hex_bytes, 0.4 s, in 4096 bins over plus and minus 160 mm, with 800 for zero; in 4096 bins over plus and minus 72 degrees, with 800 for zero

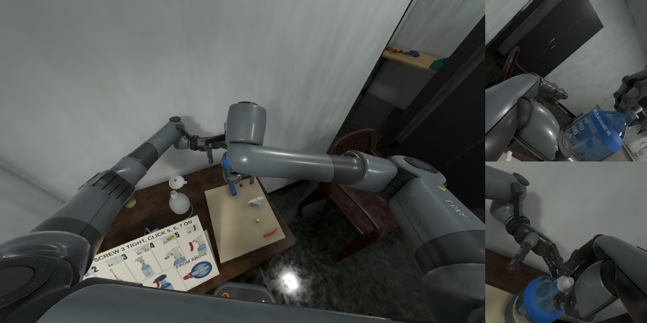R -32 364 375, -3 99 11, -15 -11 98, 15, tips 17 30 123, 25 64 124, 6 58 124, -14 43 56. L -70 446 433, 58 2 -82, -82 0 -58, 96, tips 17 13 122, 29 -105 124, 6 -107 125, -18 -107 121. Base. Head 6 49. Camera 803, 0 75 66, 100 0 0

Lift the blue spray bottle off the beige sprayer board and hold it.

800800800800800800FF680080080080080080080080080080080080080C809A717FF7F37F8000800800800800800800800800800800800800800800800800800
